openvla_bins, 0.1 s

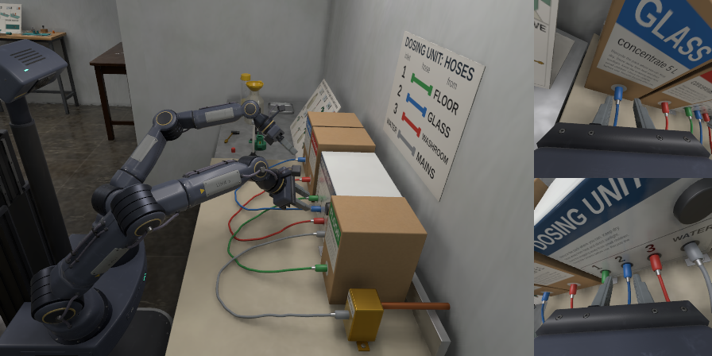R 116 68 1092, 69 42 59, 0 82 -57, 37. L 99 -102 1379, 72 69 10, 5 9 -99, 37. Base. Camera 1537, 4 -86 -50

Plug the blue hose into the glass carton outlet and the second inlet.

118 121 123 121 124 121 85 119 120 123 135 135 130 86 128 128 128
